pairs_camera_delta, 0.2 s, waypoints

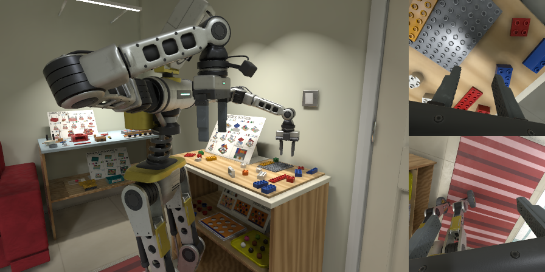R 22 -11 551, 2 98 18, -38 17 -91, 110. L 436 92 1280, 2 98 18, 87 7 -48, 46. Base. Camera 442, -2 -98 -18

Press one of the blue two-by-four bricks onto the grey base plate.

R: position x=-1 y=+1 z=-1 rotation rx=+0.1 ry=+0.0 rz=+0.0 | L: position x=+30 y=+12 z=-40 rotation rx=-0.2 ry=-8.3 rz=-1.8 | base forward=+1 left=+0 turn_left=+0.0
